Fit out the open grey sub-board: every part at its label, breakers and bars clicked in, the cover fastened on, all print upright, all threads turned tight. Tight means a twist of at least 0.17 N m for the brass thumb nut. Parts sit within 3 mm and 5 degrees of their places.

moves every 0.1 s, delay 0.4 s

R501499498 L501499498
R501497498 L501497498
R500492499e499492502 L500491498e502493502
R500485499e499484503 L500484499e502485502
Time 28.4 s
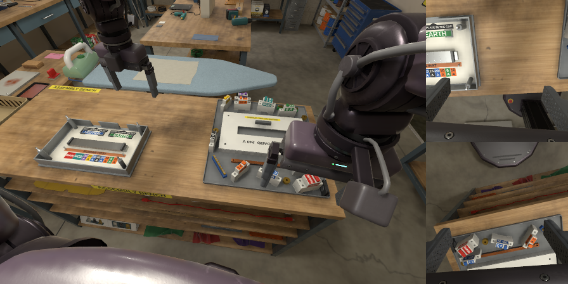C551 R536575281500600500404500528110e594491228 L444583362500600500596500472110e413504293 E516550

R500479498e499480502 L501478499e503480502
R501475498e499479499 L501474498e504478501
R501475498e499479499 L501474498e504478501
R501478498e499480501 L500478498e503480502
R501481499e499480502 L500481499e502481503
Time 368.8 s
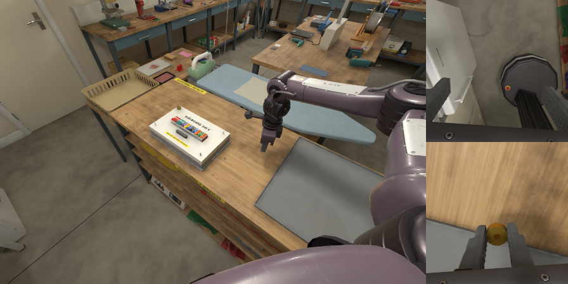C549 R549652370500600500524500597023e592557315 L371599265500600500584500554110e389509194 E479549

R437500502500478500500e437496510
R439503500500478500500
R447507499501477500500
R459511500501477501500
R476513500500481501500
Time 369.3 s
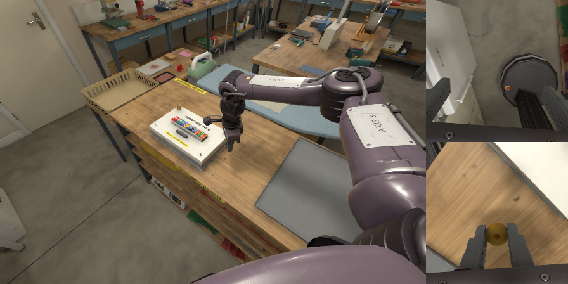C549 R513652372500600500480500598023e565556326 L372599265500600500584500554110e389509194 E479549

R491513500500485500500
R499508499
R501502499500498501500
hold
hold
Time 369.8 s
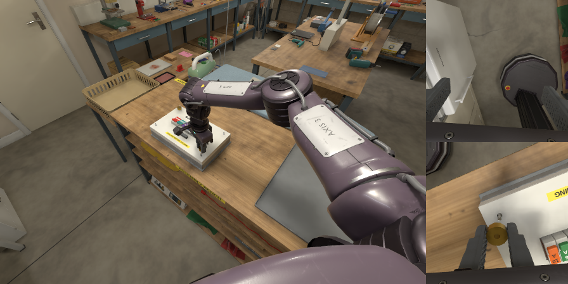C549 R488658372501600500442501581023e539559326 L372600265500600500584500554110e389509194 E479549

hold
hold
R503499498
R504499498
hold
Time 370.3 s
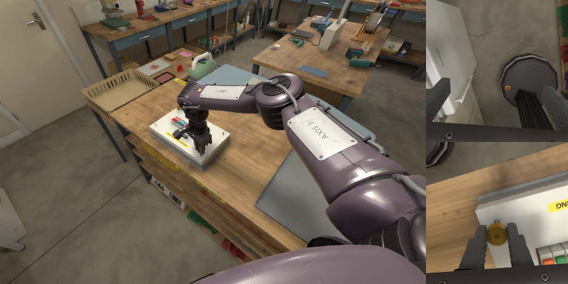C549 R486660373500600500436500577023e536560325 L372600265500600500584500554110e389509193 E479549

hold
hold
R501504500501500500500
R501509500
R502507499
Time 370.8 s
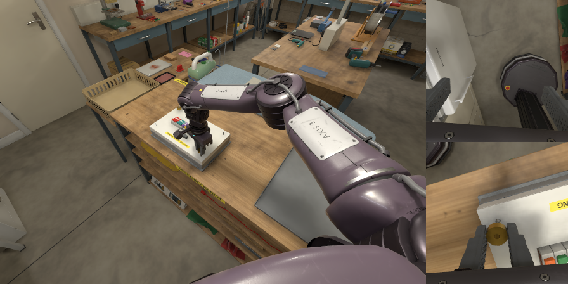C549 R487660372500600499436500577023e537560325 L372600265500600500584500554110e389509194 E479549

hold
hold
hold
R502500499
R502502500
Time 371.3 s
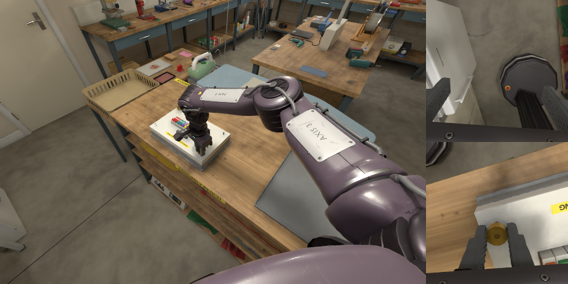C549 R487663373500600500436500577023e536562325 L372600265500600500584500554110e389509194 E479549

R501504499
R501504499
hold
R502500499
hold
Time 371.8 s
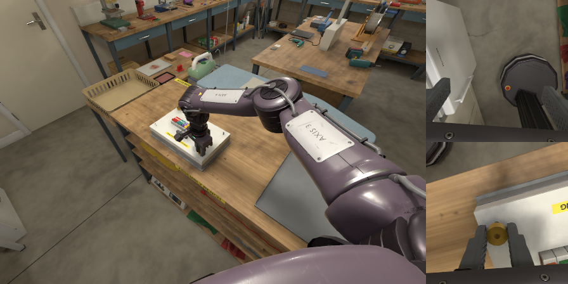C549 R487664373500600500436500577023e536562325 L372600265500600500584500554110e389509194 E479549

hold
R501503499
R501506499
R501505499
R502503499500504500500
R502501499500524500500
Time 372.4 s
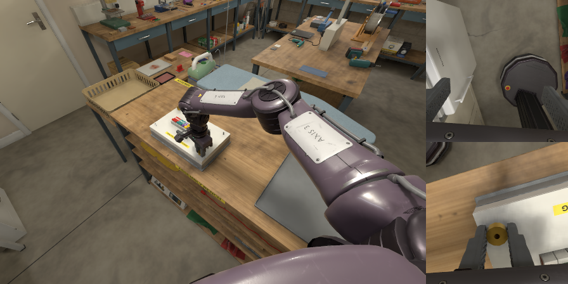C549 R487665373500600500436500577023e535563325 L372600265500600500584500554110e389509194 E479549

R501500499501546500500
R501499499501556500500
R501499499500557501500
R501499499501557501500
R501499499501557501500
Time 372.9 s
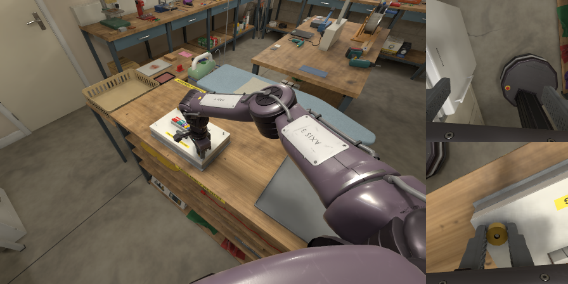C549 R487667373500600500457500591023e534566324 L372600265500600500584500554110e389509194 E479549

R501499499501557501500
R501499499501557500500
R501499499500557500500
R501499499501557501500
R501499499501557500500
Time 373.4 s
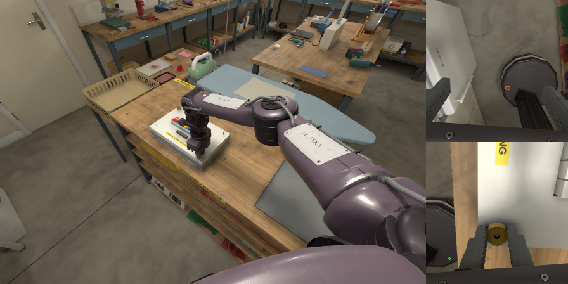C549 R487667373500600500561500579023e535571323 L372600265500600500584500554110e389509194 E479549

R501499499500557500500
R501499499500557501500
R501499499501557501500
R501499499500557500500
R501499499500557501500
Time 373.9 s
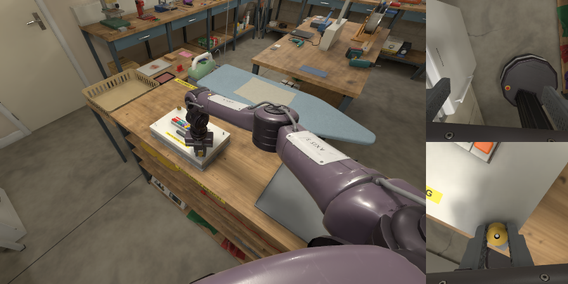C549 R487667373500600500598500482023e535576322 L372600265500600500584500554110e389509194 E479549

R501499499501557501500
R501499499500557500500
R501499499500557500500
R501499499501557501500
R501499499501557501500
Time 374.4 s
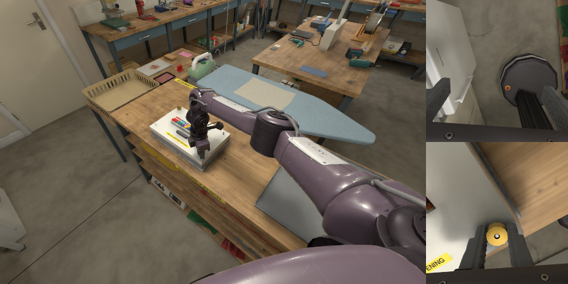C549 R487667373500600500529500404023e536579321 L372600265500600500584500554110e389509194 E479549

R501499499501557500500
R501499499501557500500
R501499499501552501500
R501499499500532500500
R501499499500512500500
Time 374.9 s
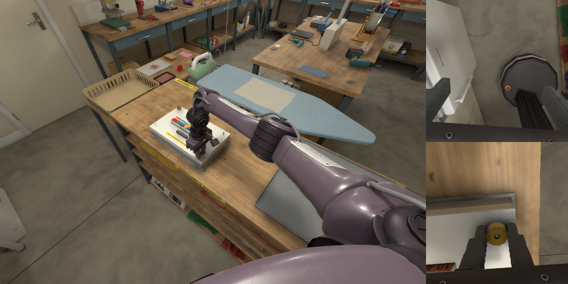C549 R487667373500600500428500430023e536583320 L372600265500600500584500554110e389509194 E479549

hold
hold
R501499499500499500511
hold
hold
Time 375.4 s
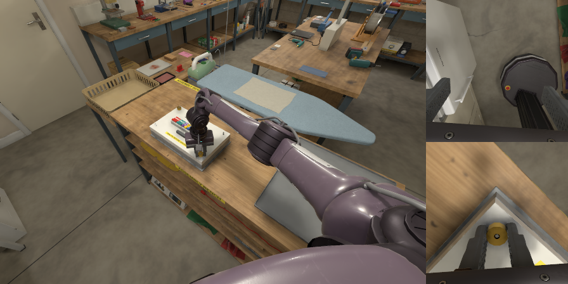C549 R487667373500600500401500485023e536585319 L372600265500600500584500554110e389509194 E479549

hold
R502499499501496500500
R502499499500476500500
R502499498500455500500
R502498498500446501500
R503499498500445500500
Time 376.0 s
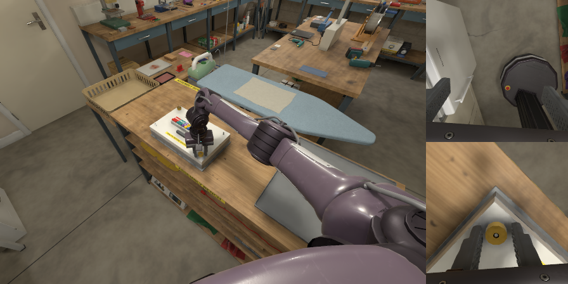C549 R487667373501600500401501485034e535585319 L372600265500600500584500554110e389509194 E479549

R502499499500444500500
R501499499500444500500
R501499499500444500500
R502499498500444500500
R502499498500444500500
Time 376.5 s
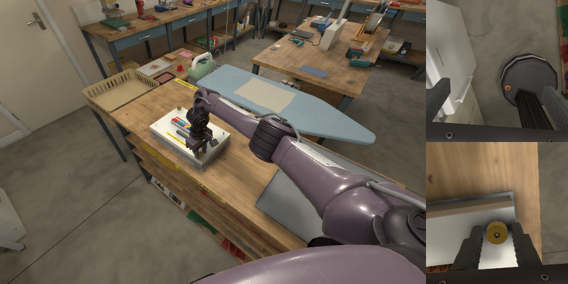C549 R487667373500600500441500419034e536583320 L372600265500600500584500554110e389509194 E479549

R502499498500444500500
R502499498500445500500
R502498499500445500500
R502499499500444500500
R501499498500444500500
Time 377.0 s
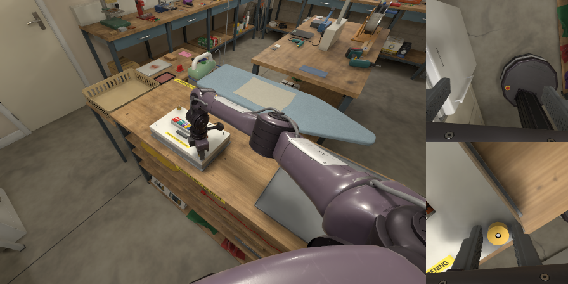C549 R487667373500600500543500410034e536580321 L372600265500600500584500554110e389509194 E479549

R501499498500444500500
R502499498500444500500e497491502
R502499498500445500500
R502498499500445500500
R502499498500444500500
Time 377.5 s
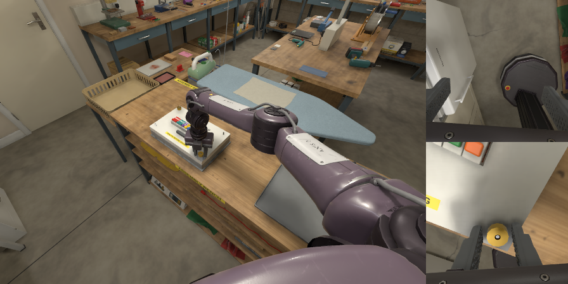C549 R487667373501600500600500494034e535576322 L372600265500600500584500554110e389509194 E479549

R502499498500444500500
R502499499499444500500
R502499499499448500481
R502499499500468500500
R502499498
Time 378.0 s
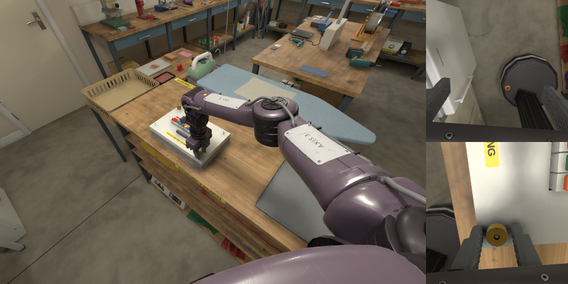C549 R487667373501600501553499585034e535571323 L372599265500600500584500554110e389509193 E479549

hold
hold
hold
R502499499500504501500
R501499499500523501500
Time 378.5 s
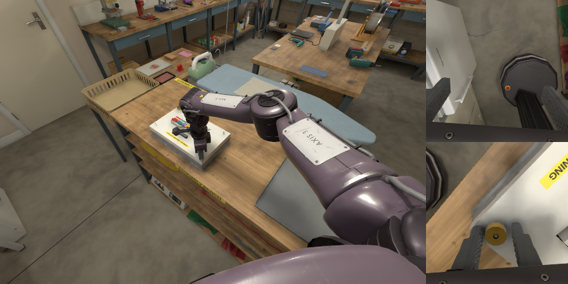C549 R487667373501600500484500599034e535568324 L372599265500600500584500554110e389509194 E479549

R501499499500544500500
R501499499501554500500
R501499499501556500500
R502499499500556500500
R501499499500556501500
